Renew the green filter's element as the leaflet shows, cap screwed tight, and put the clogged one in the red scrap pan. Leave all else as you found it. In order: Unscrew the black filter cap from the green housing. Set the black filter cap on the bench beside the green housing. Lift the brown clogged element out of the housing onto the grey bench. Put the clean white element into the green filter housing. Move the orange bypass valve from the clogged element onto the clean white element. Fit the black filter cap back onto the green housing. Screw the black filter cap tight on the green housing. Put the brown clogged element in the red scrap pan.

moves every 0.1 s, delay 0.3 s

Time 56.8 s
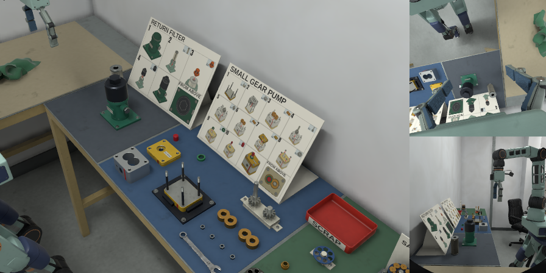C541 R361680587500600501434500575138e324601508

hold
R502501500500503500500
R506503501499509500500
R512507502499518500500
R518511503500527500500
R522513503500533500500
R524513502500537500500
R524514503500537500500
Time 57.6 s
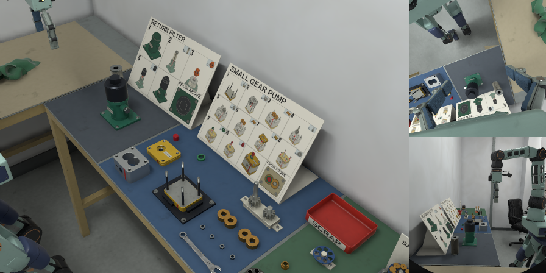C541 R365682588500600500450500586138e325602510

R524514503500537500500
R524514503500538499500
R524514503500537499500
R524514503500537499500
R524514503500537500500
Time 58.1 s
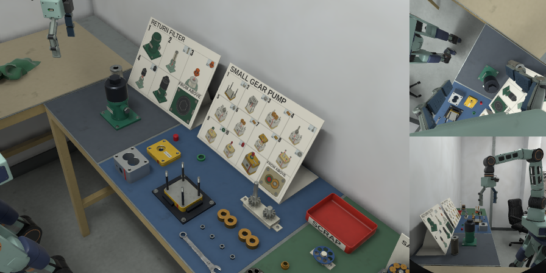C541 R378690589500600500517500598138e328604519

R524515503500538500500
R525515504500537499500
R525514504500537499500
R524514503500537499500e505512522
R524514502500538499500
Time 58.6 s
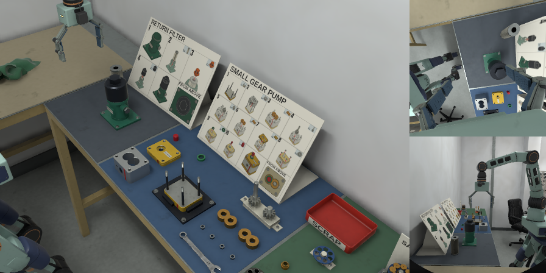C541 R391697591499600500578501563138e332608529

R524514504500538499500
R525515503500537500500
R524515503500537500500
R524516502500536499500
R521517503500533499500
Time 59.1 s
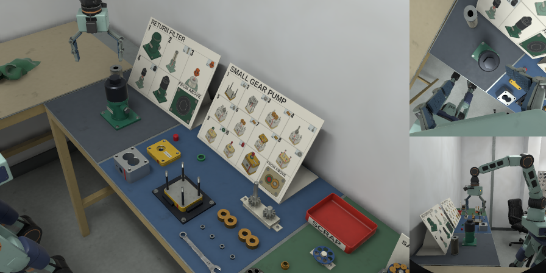C541 R404705593500600500600500497138e336615541

R515517502500523499500
R508515501500512499500
R502510500
R500504499500500500500
R500501500
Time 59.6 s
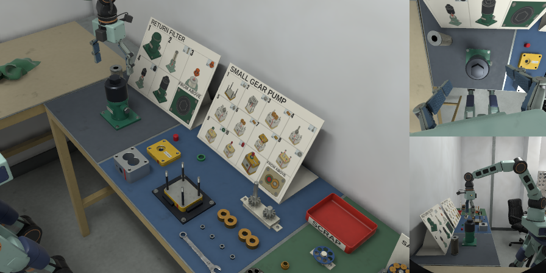C541 R415714595500600500583500445138e342624551

hold
hold
R499500500
hold
hold
R500501500500500500474
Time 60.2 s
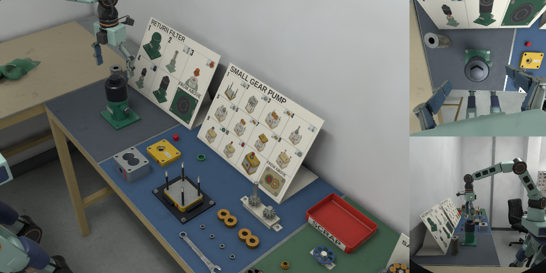C541 R415716595500600500582500443138e343625552

R500505500
R498510500
R497518499
R496525499
R498527500
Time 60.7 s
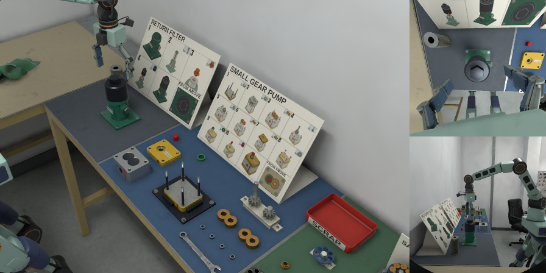C541 R415717595500600500583500443126e343625552

R499525500
R500519500
R500513500
R500506500
hold
